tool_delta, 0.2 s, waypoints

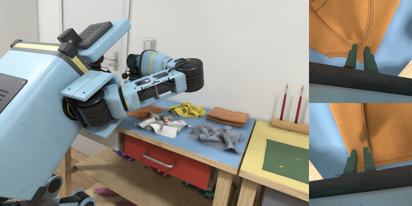R -81 231 883, 0 100 1, 51 -1 86, 15. L -323 231 1048, 0 100 0, -50 0 -86, 16. Base. Camera 1058, 2 23 97, 100 -9 0

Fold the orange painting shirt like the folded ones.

R489532499501499500504 L508458498499500500503 B500500500
